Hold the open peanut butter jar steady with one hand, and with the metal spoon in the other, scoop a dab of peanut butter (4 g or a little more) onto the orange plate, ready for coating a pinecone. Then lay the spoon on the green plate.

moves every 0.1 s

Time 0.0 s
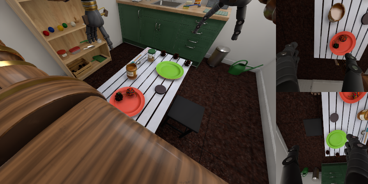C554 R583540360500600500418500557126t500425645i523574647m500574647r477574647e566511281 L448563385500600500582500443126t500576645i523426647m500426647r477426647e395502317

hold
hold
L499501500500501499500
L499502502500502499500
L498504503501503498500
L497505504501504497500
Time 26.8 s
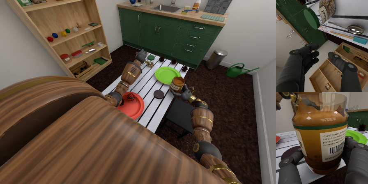C554 R578650373442507581581500558083t500450645i523552646m500551647r477551647e573619254 L508624448507547588433568470023t500525645i523483647m500485647r477485647e462620324

L497515505486494489500t500495500i500505500m500505500r500505500
L497516505486494489500t500495500i500505500m500505500r500505500
L496518505486495489500t500495500i500505500m500505500r500505500
L495518505486495489500t500495500i500505500m500505500r500505500
L494517505487495488500t500495500i500505500m500505500r500505500
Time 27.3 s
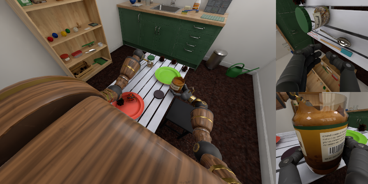C554 R578650373442507581581500558083t500450645i523552646m500551647r477551647e573619254 L506635451511567573452568445009t500519645i523490647m500492647r477492647e463613331

L493517504487495488500t500495500i500506500m500505500r500505500
L492516503487495488500t500495500i500505500
L491514503488495488500t500495500
L492512502491496491500t500495500
L494508502494497493500t500495500
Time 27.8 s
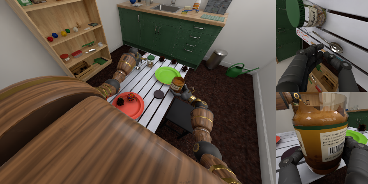C554 R578650373442507581581500558083t500450645i523552646m500551647r477551647e573619254 L502644453520578559472562427000t500512645i523495647m500496647r477496647e461607338

L497504500497498496500t500495500
Lt500495500
Lt500498500i500501500
Lt500496498i500502499m500503499r500502499
L500500500
L499505500
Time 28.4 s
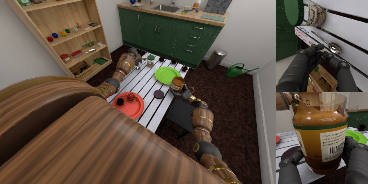C554 R578650373442507581581500558083t500450645i523552646m500551647r477551647e573619254 L502645453521579558474562426000t500509645i523497646m500495647r477497646e460606339

L499512501
L498521502
L498527502
L498525502500500500500
L499520501
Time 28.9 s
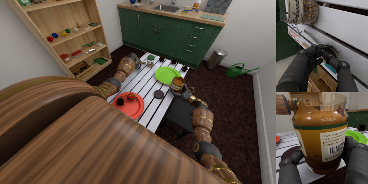C554 R578650373442507581581500558083t500450645i523552646m500551647r477551647e573619254 L501658454521579558474562426000t500509645i523497646m500495647r477498646e462605339

L499515500
L499511498
L496507495
L493507491t500487494i500506498m500509496r500506498
L489507485t500478487i500513494m500515492r500512494
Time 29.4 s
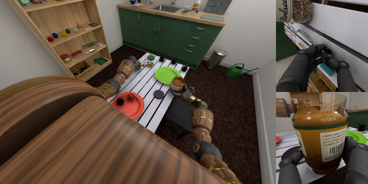C554 R578650373442506581581500558083t500450645i523552646m500551647r477551647e573619254 L500662452521578559474562426000t500505643i523499646m500493648r477500645e461607338

L486506480t500474483i500516492m500520490r500514493
L484504478t500478485
L484503478t500484490i500507497m500521491r500503499
L484503478t500490494i500502500m500520492r500498502
L486500479t500495497i500494503m500516493r500493503
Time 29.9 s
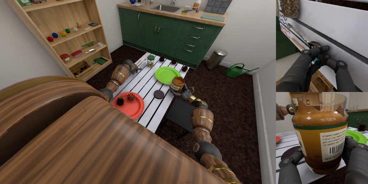C554 R578650373442507581581500558083t500450645i523552646m500551647r477551647e573619254 L492663440521579558474562426000t500498640i523510641m500490649r477510641e448617328

L486499479t500490494i500499501m500522491r500499501
L486499478t500498499i500493503m500513494r500494503
L486499479t500498499r500495502
L487500479t500500501i500494502m500512495r500494502
L486500479t500493496i500499500m500515493r500499500
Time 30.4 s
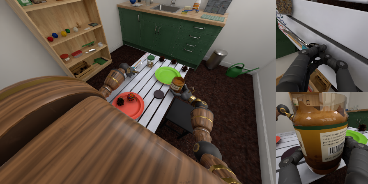C554 R578650373442507581581500558083t500450645i523552646m500551647r477551647e573619254 L485663430521579558474562426000t500500641i523503644m500490649r477503643e435622319

L486500479t500487492i500504497m500518491r500504497
L486499480t500485491i500506497m500519491r500506497
L486500479
L486500479t500494496i500500501m500516493r500500501
L486499480t500503501i500494504m500511496r500494504
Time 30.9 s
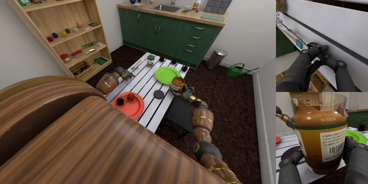C554 R578650373442507581581500558083t500450645i523552646m500551647r477551647e573619254 L476663418521579558474562426000t500497640i523507642m500489649r477507642e420622311

L486499480t500508502i500491504m500508497r500491504
L486499479t500510503i500491504m500506498r500491504
L487498480t500507502i500495502m500506498r500495502
L488496482
L492490488t500498499i500502499m500507497r500502499
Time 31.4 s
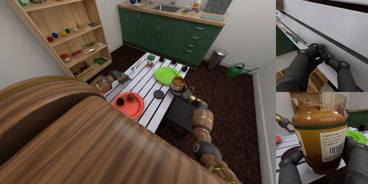C554 R578650373442506581581500558083t500450645i523552646m500551647r477551647e573619254 L469662407521579558474562426000t500505642i523498646m500492648r477498646e405617306

L496483494t500486493i500508496m500513494r500508496
L498483497t500477485i500514492m500519490r500514492
L499486499t500477485m500520489
Lt500481487i500507496r500507496
L500497500t500483489i500502499m500523489r500502499
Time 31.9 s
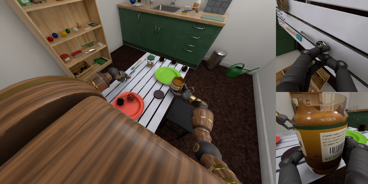C554 R578650373442507581581500558083t500450645i523552646m500551647r477551647e573619254 L469655406521579558474562426000t500496638i523511639m500489648r477511638e400611308

Lt500487491i500499501m500522490r500499501
Lt500492495i500496503m500518493r500496503
Lt500503501i500490506m500512496r500491506
Lt500511505i500486507m500505499r500486507
hold
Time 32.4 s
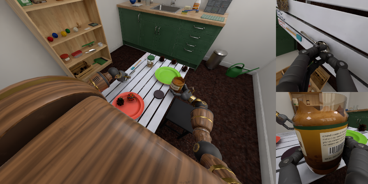C554 R578650373442507581581500558083t500450645i523552646m500551647r477551647e573619254 L469655406521579558474562426000t500503643i523501645m500490649r477501645e400611308

hold
Lt500502500m500504499r500497501
Lt500486492i500506497m500510495r500506497
L500499500499498500500t500488493i500505497m500508496r500505497
L502498502498495500500t500500497i500495499m500498498r500495499
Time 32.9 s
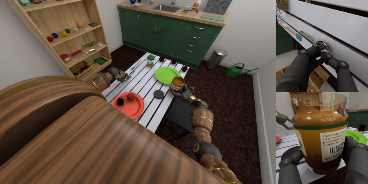C554 R578650373442507581581500558083t500450645i523552646m500551647r477551647e573619254 L469655407519579558475561425000t500504642i523501644m500492648r477501644e401612308

L504496505496491499500t500516501i500482502m500489499r500482502
L506494508494487499500t500521502i500481503m500486500r500480503
L507493509494484499500t500517503i500485502r500485502
L507494509494483499500r500492501
L507494509493483500500t500504501i500496500m500498500
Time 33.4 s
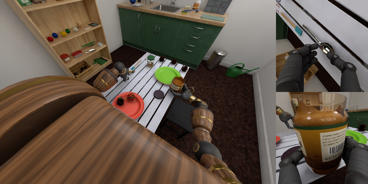C554 R578650373442507581581500558083t500450645i523552646m500551647r477551647e573619254 L472653411506585552499552414027t500523644i523481647m500478648r477481647e416619313

L507493509493484500500
L507493509494484499500m500501499
L507494509494483499500t500499500
L507494509493483500500
L506493509493484500500m500501500
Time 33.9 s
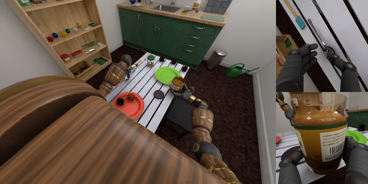C554 R578650373442507581581500558083t500450645i523552646m500551647r477551647e573619254 L476650417492592539528540412026t500523644i523480647m500479647r477480647e436620322

L506493510493484499500
L507494510494484499500
L507494509494484499500
L507494509493484499500
L506493510493484499500
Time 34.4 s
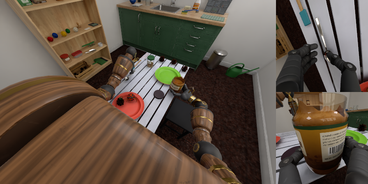C554 R578650373442507581581500558083t500450645i523552646m500551647r477551647e573619254 L480647422485596522555527421025t500522644i523480647m500480647r477480647e452613332

L506493510494483500500
L506494509494483500500
L507494509494484499500
L506494509495486499500
L504495506496489499500
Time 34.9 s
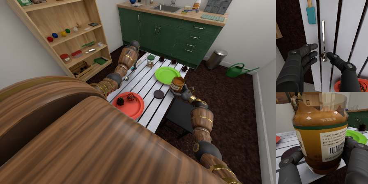C554 R578650373442507581581500558083t500450645i523552646m500551647r477551647e573619254 L483645427481598506576518438025t500522644i523480647m500480647r477480647e464599342

L502496503497494500500
L500498501499498500500
hold
hold
hold
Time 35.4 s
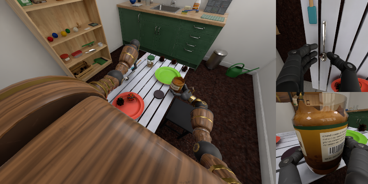C554 R578650373442507581581500558083t500450645i523552646m500551647r477551647e573619254 L483644427481598503579517441025t500522644i523480647m500480647r477480647e466595345

L498505499499498497500
L496513498497496495500
L494522498495495494500
L494528498495494492500
L495528498497495494500
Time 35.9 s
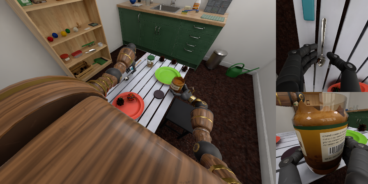C554 R578650373442507581581500558083t500450645i523552646m500551647r477551647e573619254 L481656426491599495585504447025t500522644i523480647m500480647r477480647e464593346

L497525499
L500518499
L500512499
L499507500
L499504500
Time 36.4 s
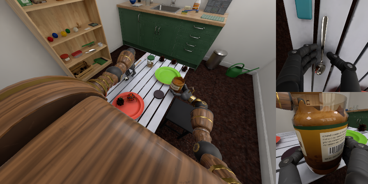C554 R578650373442506581581500558083t500450645i523552646m500551647r477551647e573619254 L481663427493600494585503448025t500522644i523480647m500480647r477480647e465591348

L499503500500500500500t500500501
hold
hold
hold
L499500499
L500496499t500501501
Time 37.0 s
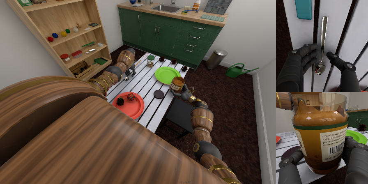C554 R578650373442506581581500558083t500450645i523552646m500551647r477551647e573619254 L481663427493600494585503447024t500522645i523480647m500480647r477480647e465591348

L500496499
hold
hold
hold
Lt500494500i500504500m500505500r500504500
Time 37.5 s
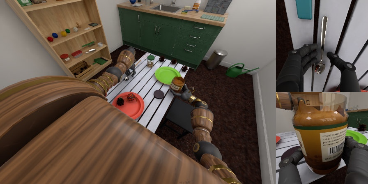C554 R578650373442507581581500558083t500450645i523552646m500551647r477551647e573619254 L481662426493600494585503448025t500523645i523480647m500480647r477480647e465592347

Li500505500m500506500r500505500
Lt500494500i500505500m500506500r500505500
Ri500480500r500481499 Lt500494500i500505500m500506500r500505500
Lt500494500i500505500m500506500r500505500
Lt500494500i500505500m500506500r500505500
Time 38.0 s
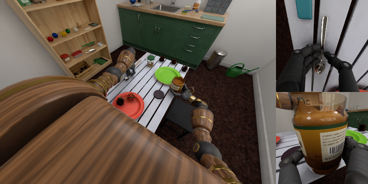C554 R578650373442507581581500558083t500450645i523552647m500551647r477551647e573619254 L481662426493600494585503448008t500514646i523487647m500489647r477487647e465592347

Lt500494500i500505500m500506500r500506500
Lt500494500i500505500m500506500r500506500
Lt500499499i500501500m500501499r500506500
Lt500496498i500502499m500503498r500501499
Lt500493496i500503498m500505497r500502498
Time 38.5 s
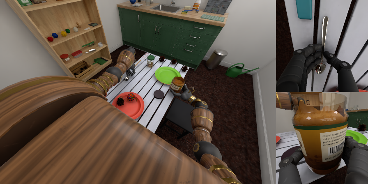C554 R578650373442507581581500558083t500450645i523552647m500551647r477551647e573619254 L481662426493600494585503448004t500513646i523489647m500491647r477492648e465592347

Lt500491496m500505498
Lt500492497r500503499
hold
Li500503499
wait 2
L500497499
L500495499
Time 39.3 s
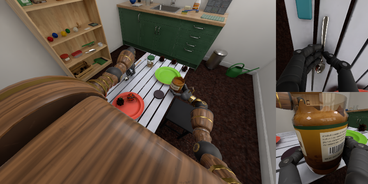C554 R578650373442507581581500558083t500450645i523552647m500551647r477551647e573619254 L481662426493600494585503448003t500511645i523490647m500491647r477491647e465592347

L499493500
L499489500
L500483499
L500479498
L500474499
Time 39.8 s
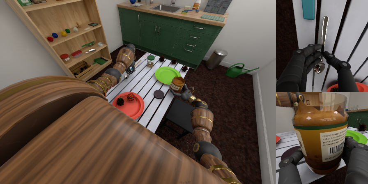C554 R578650373442507581581500558083t500450645i523552647m500551647r477551647e573619254 L481654426492600495585504448003t500511645i523490647m500491647r477491647e463593346

L501473499
L501477499
L500484499
L500491499
hold
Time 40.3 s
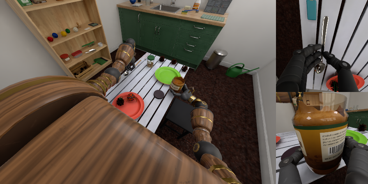C554 R578650373442507581581500558083t500450645i523552647m500551647r477551647e573619254 L482645426493600494585503448003t500511645i523490647m500491647r477491647e462593347

hold
hold
L505497497500502497500
L512495494500505493500r500504498
L518493492500507489500
L523489490500509487500
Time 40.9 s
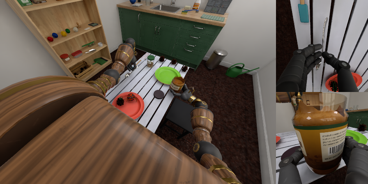C554 R578650373442507581581500558083t500450645i523552647m500551647r477551647e573619254 L486644425500600494582497443000t500509645i523491646m500493647r477492646e461595346

L525485489501510486500m500503499r500501500
R500498499 L526483489501511485500
R498497496500498500500 L527480489501511485500
R496497492500495500500 L527477488501511485500i500501500
R495497488500492500500 L527475487501511485500
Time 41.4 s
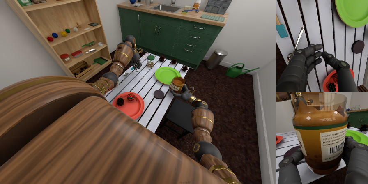C554 R577650371439506579579500561083t500450645i523552647m500551647r477551647e573619253 L502633418528596493563477426000t500507644i523493646m500493647r477494646e458599343

R493496486500490500500 L527474486502511485500
R492495485500489499500 L527473484502511485500t500499499i500499500m500503499r500499500
R492495484500489499500 L526472483501511486500
R492494484500489500500 L525472483501511486500
R492495484500488500500 L525472482502512486500
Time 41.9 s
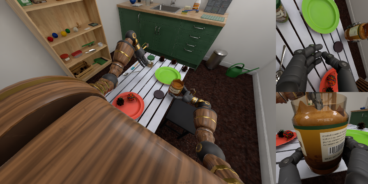C554 R573649362424507565565500576083t500450645i523552647m500551647r477551647e576618254 L518618409551585488538465414000t500508644i523492646m500493646r477494646e457600343

R492495484500488500500 L525473480502512486500
R492495484500488500500 L524473479501512486500
R491496484500488500500 L523474478501513487500
R491495485500489500500 L522475477502513487500
R492495485500489500500 L521477476502512487500
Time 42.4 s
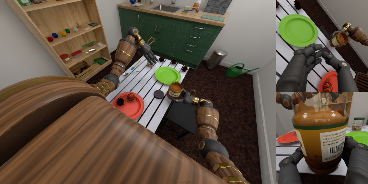C554 R568647353412507547547500588083t500450645i523552647m500551647r477551647e578616256 L532604397566571476507463407000t500508644i523492646m500493646r477493646e460601342

R492496485500489500500 L521478475501512487500
R493496488500491500500 L520480474501513487500
R495496491500494500500 L520482474501513487500
R498497495500496499500 L519484473501513487500
L518485473501513487500
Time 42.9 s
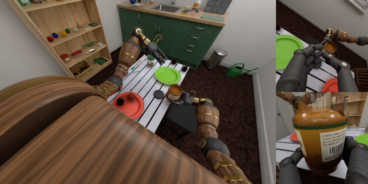C554 R565646347406507533534500594083t500450645i523552647m500551647r477551647e579614257 L543593383574554461475467409000t500508644i523492646m500493646r477493646e465604340

L518487472501513487500
L518489472501512487500
L518491471501512486500
L517493471501512486500
L517495470501511486500
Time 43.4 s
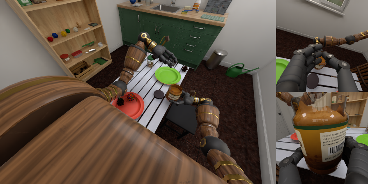C554 R565646348406507533533500594083t500450645i523552647m500551647r477551647e579613258 L553587367574536444447479417000t500508644i523492646m500493646r477493646e472608335

L517497470501511486500
L516499469500511486500
L515502470500510486500
L512509476500508489500
L508515484500505493500
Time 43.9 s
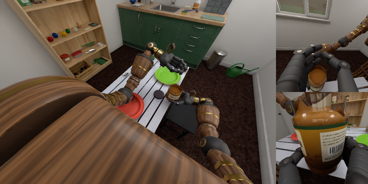C554 R565646348406507533533500594083t500450645i523552647m500551647r477551647e579614258 L562588351569518430430496429000t500508644i523492646m500493646r477493646e479614326

L504522492501502497500
L500527497
L499525499501500501500
L500521499
L500519499501500501500
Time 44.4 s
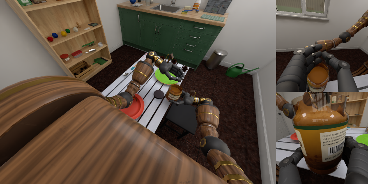C554 R565646348406507533533500594083t500450645i523552647m500551647r477551647e579614258 L563601348568517429428498430000t500508644i523492646m500493646r477493646e479618321

L499516499501500501500
L499515500501500501500
L500515500501500501500
L500512499501500501500
L499508499501500501500
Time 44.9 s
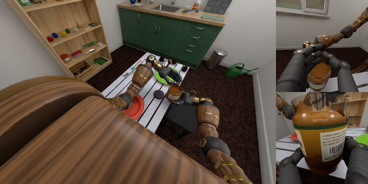C554 R565646348406507533533500594083t500450645i523552647m500551647r477551647e579614258 L563610348568520429428498431000t500508644i523492646m500493646r477493646e478619319

hold
hold
hold
L496492503t500499500i500499501m500501500r500499501
L491485508501500501500t500506501i500494501m500495500r500493501
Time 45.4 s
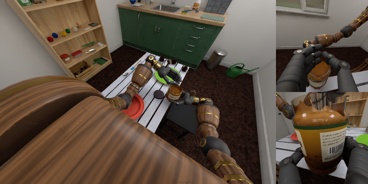C554 R565646348406507533533500594083t500450645i523552647m500551647r477551647e579614258 L562609350568521429428498430000t500508644i523491646m500493647r477493646e478619320

L484483515502498502500t500512501i500489501m500488500r500488501
L476487521504496504500t500514501i500488500m500487500r500487500
L470497525507494508500
L467507527508492511500
L466512528509492512500
